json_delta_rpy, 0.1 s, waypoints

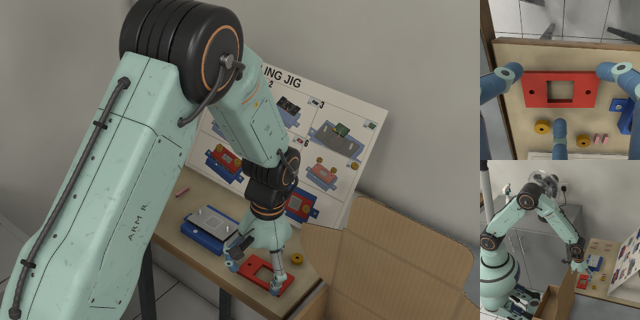R 435 -115 837, 0 0 -100, 74 67 0, 87, tips 0 -52 147, 45 26 147, -45 26 147. Camera -254 -265 1608, 77 23 -59, 31 -95 4

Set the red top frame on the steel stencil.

{"arm": {"position": {"x": 3.3, "y": -0.6, "z": -4.9}, "rotation": {"roll": -0.2, "pitch": -0.2, "yaw": 0.7}, "grip": 0.62, "thumb": {"thumb_x": 0.0, "thumb_y": -0.2, "thumb_z": 0.0}, "index": {"index_x": 0.3, "index_y": 0.2, "index_z": 0.0}, "middle": {"middle_x": -0.1, "middle_y": 0.6, "middle_z": 0.0}}}
